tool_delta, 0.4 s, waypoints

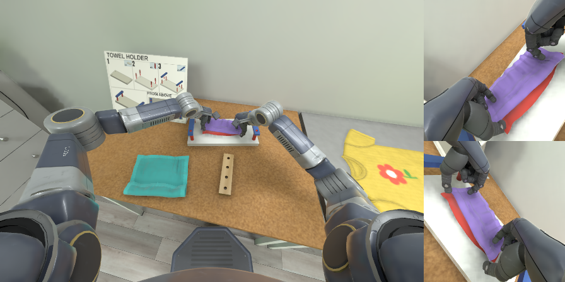R 134 517 471, -1 100 3, -33 -3 94, 24, tips 15 20 125, 15 74 125, 6 43 74, -10 40 66, -21 39 60. L -28 515 508, 1 100 3, -39 3 -92, 24, tips 15 -20 125, 15 -74 125, 6 -44 74, -10 -41 66, -21 -39 60. Base. Head 0 52. Camera 1374, 0 79 62, 100 0 0

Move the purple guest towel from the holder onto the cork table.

R499500514500500500501t500500500i500500500m501500500r500500500l501500499 L500500516t500501500i500501500m500500501r500500499l501500499 B500500500
